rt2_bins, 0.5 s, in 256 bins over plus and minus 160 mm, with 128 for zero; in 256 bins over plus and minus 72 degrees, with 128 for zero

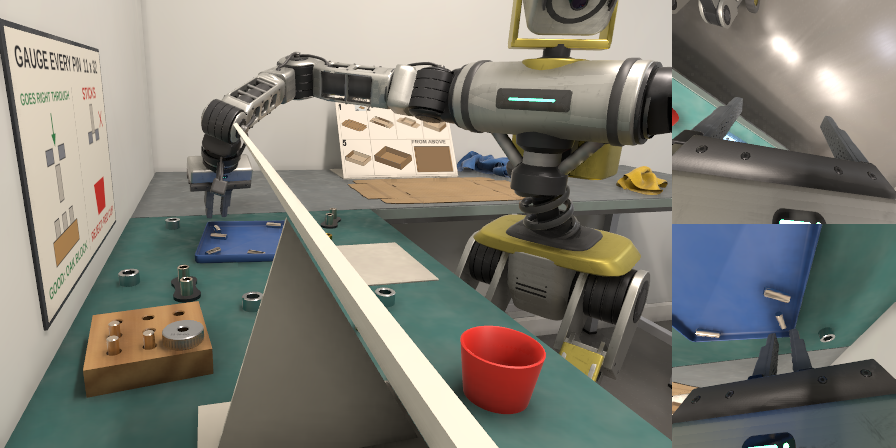R 389 -484 852, -18 -46 -87, 93 -36 0, 18. L 303 463 960, 0 0 -100, 0 100 0, 110. Base. Camera 882 324 1096, -69 -67 -28, -70 71 3

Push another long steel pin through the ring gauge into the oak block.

0 128 130 118 127 128 130 214 128 128 128 128 128 128 0 128 128 128
